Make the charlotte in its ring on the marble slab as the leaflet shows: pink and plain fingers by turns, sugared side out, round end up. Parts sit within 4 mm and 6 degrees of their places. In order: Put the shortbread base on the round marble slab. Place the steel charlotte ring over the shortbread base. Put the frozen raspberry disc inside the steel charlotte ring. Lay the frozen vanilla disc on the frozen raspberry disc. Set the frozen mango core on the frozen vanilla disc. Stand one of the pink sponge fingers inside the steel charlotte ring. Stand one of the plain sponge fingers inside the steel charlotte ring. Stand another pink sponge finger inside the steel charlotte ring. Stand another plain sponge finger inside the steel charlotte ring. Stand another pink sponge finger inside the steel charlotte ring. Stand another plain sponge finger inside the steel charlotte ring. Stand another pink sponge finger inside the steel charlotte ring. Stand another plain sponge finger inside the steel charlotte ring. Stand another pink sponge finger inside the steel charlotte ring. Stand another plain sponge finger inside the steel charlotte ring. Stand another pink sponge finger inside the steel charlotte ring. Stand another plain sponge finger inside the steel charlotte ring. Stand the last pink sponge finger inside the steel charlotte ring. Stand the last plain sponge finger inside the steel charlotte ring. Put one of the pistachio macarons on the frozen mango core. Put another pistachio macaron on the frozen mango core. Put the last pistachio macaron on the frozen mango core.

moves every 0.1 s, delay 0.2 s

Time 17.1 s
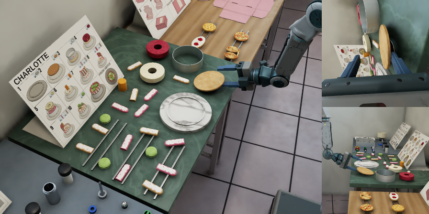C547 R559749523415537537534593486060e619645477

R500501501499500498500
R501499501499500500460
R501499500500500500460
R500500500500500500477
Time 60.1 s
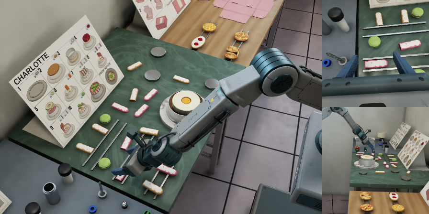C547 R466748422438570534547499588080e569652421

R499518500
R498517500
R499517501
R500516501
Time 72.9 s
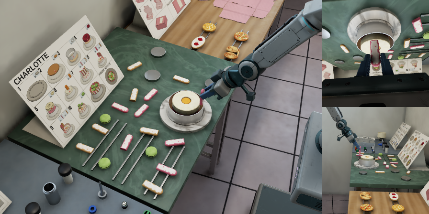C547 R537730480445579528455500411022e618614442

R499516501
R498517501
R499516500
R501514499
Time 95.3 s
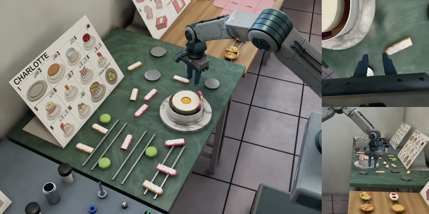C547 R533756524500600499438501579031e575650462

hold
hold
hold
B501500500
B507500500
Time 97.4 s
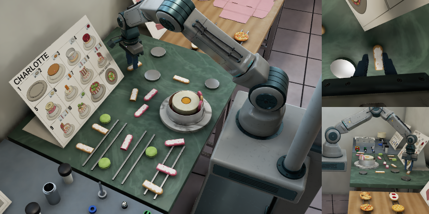C547 R469759553501600500438500579031e511653490

hold
hold
hold
hold
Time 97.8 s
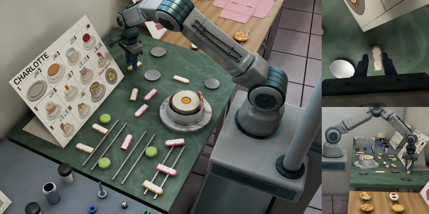C547 R469758553501600500438500579031e510653490

R498503500
R495506501
R496509501
R499510500
R501509500
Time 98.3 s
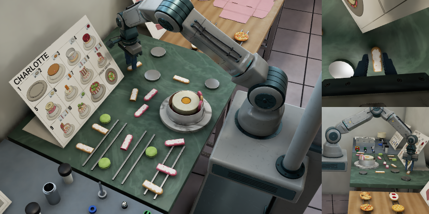C547 R468760553501600500438500579031e510654491

R500507500
R500504500
R500502500500499500500
hold
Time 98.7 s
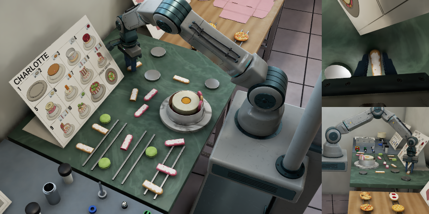C547 R468763553501600500438500579031e509656491

R500500500500500500490
hold
hold
hold
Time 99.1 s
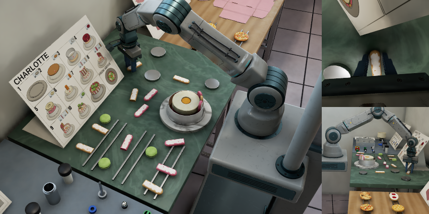C547 R468764553501600500438500578029e508656492

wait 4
R501500500
hold
hold
hold
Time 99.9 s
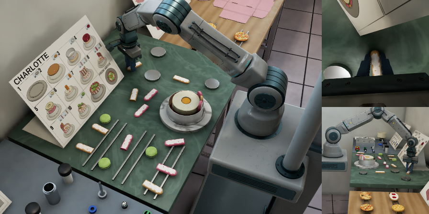C547 R468764553501600500438500579022e508656492

R501493499
R503486497498500501500
R509482491494500505500
R517483485489500508500
R525483478485500511500
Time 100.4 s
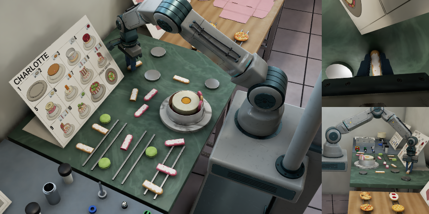C547 R469761552500600500438501578022e510654491

R531482472481499513500
R535481468479499515500
R537480467477500516500
R538480466476500517500
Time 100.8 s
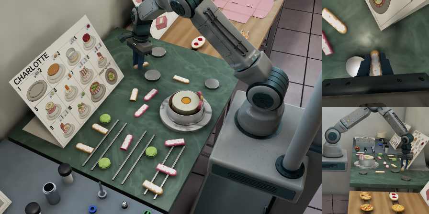C547 R478754544486597481437506578022e522642496

R539480466475499517500
R540479466475499517500
R540479466475500517500
R540479466475500518500
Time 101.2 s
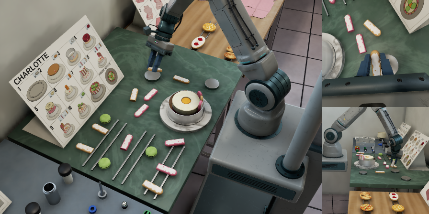C547 R493746530465580452434515574022e539634505

R541479466475500518500
R542480467475499518500
R542480468475499517500
R540482471477499516500
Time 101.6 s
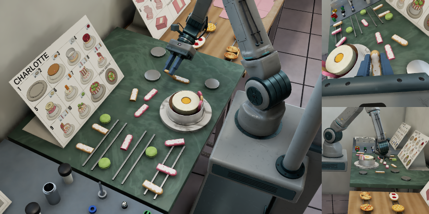C547 R508738516448549430430522568022e551633514

R536485475479500515500
R528490481484500512500
R519495487488499508500
R510498492494499504500
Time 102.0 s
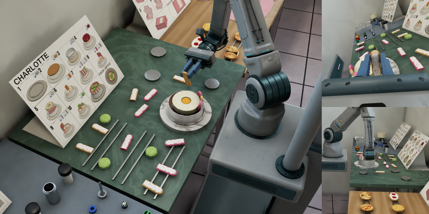C547 R524731504441513421424524561022e559639524

hold
hold
hold
hold
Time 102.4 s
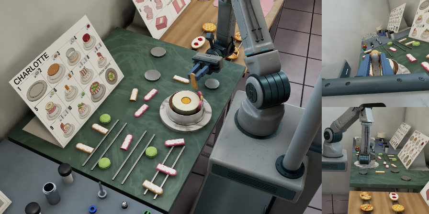C547 R529729500440500420422524558022e561643529

hold
R501505500500501500500
R501510499500503500500
R500516498500504500500
R500518498500504500500
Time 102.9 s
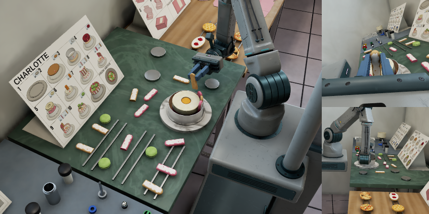C547 R529730500440500420422524558022e561644529

R501516499
R502514501
R501514500500501500500
R500514499
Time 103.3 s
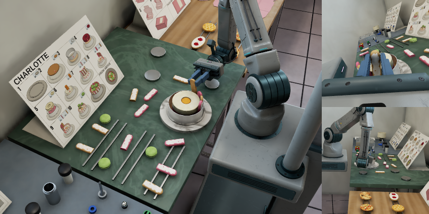C547 R529736499436500423425524562022e561649534

R499509499
R499504500
hold
hold
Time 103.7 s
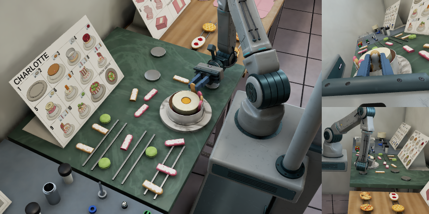C547 R530741499436499424426525562022e561654537

R500500500500500500504
hold
hold
hold
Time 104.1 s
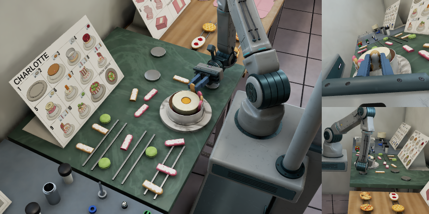C547 R529742499436499423426524562026e561654537

hold
hold
R501498499
R502496498
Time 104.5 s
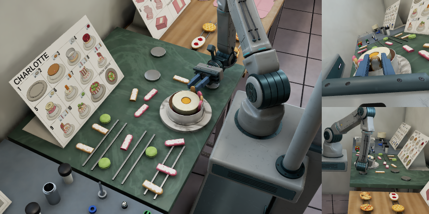C547 R529742499436499423426524562026e561654537

R503495498e498495496
R504495498
R503492498
R502487498
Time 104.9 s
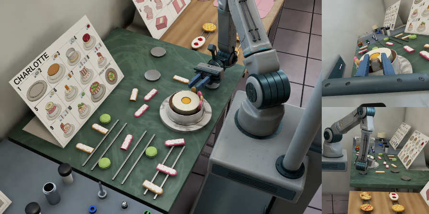C547 R530740499436499424426524562026e561653537

R501480497501499500500
R499476496505498501500
R496482489513493502500
R493493482521488504500
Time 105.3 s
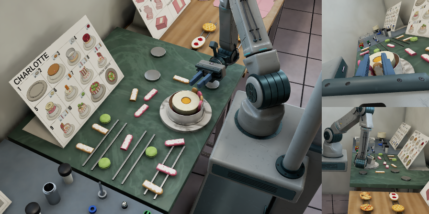C547 R531735498436500423426524562026e561648533

R489502475527483505500
R489505472531479507505
R489507471531475507500
R489508472530472507500
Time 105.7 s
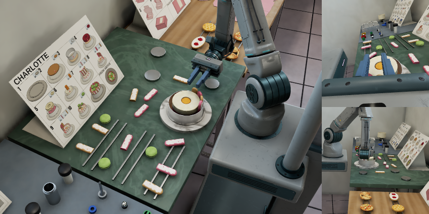C547 R528731491447518417416505554026e559635520

R489509473528470507500
R490509474526469507500
R491509475523467506500
R490509476521466505500
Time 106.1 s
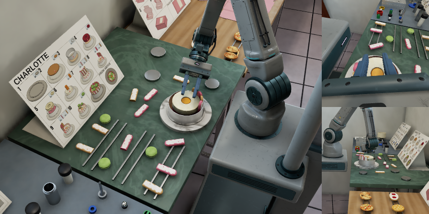C547 R523735480477551417403481516031e555623500

R490510476518464503500
R490510476516463502500
R490510478514463500500
R490510478512462499500
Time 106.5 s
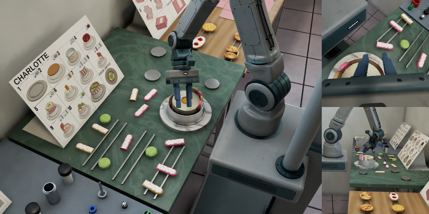C547 R519738470509573433410477463031e551619486

R490510478510461497500
R489511478508461494500
R488512479506462492500
R488514479504463490500
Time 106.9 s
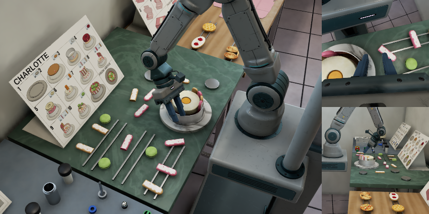C547 R515743461540583461443489418031e540622477

R490516481503465489500
R491518484502470489500
R493518489501479491500
R496517493501488494500
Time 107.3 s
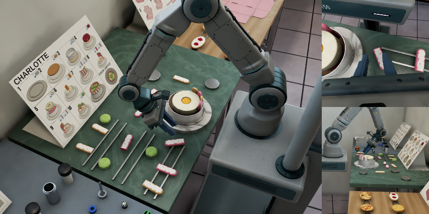C547 R510748453564577494491499400031e523632468

R499511497500494498500
hold
hold
hold
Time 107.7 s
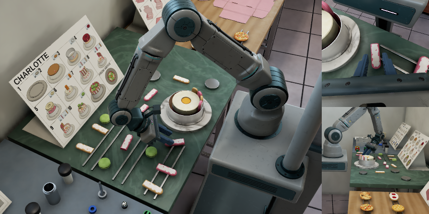C547 R508755450570570509513500401031e513641462

R499503500
R499507501
R500510501
R500510500
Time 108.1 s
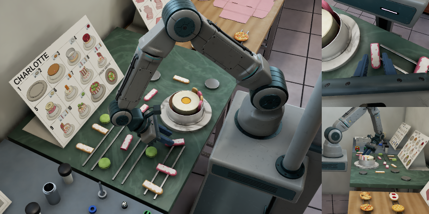C547 R508755450570571509513500401031e513641462

R500508500
R500507500
hold
hold
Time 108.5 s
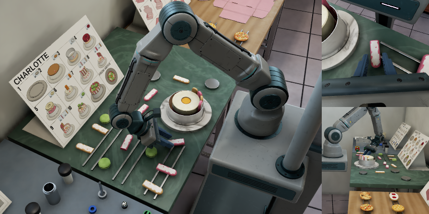C547 R508759450570571509513500401031e511644462

R500500500
R500500500500500500491
hold
hold
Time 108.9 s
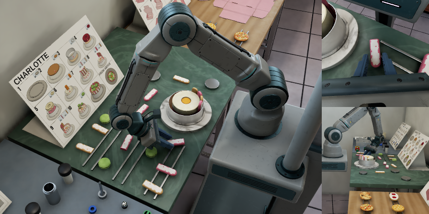C547 R508760450570571509513500401031e510644462

hold
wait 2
R500492500
R500484501
R501474504497499501500
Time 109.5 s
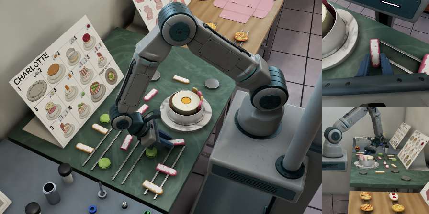C547 R508760450570571509513500401022e510644462

R503468509492498502500
R506465517484496504500
R509466525477493506500
R510470531472491510500
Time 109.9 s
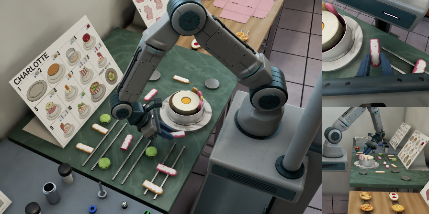C547 R508749452568573505515493401022e517637464

R510474534469489513500
R510479536469488515500
R510482536470487516500
R510485536471487518500
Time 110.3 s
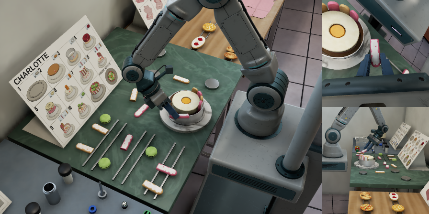C547 R513737464557581483532460414022e535625477

R510487536472487521500
R510489537474487523500
R509491537475487525500
R509493537476487526500
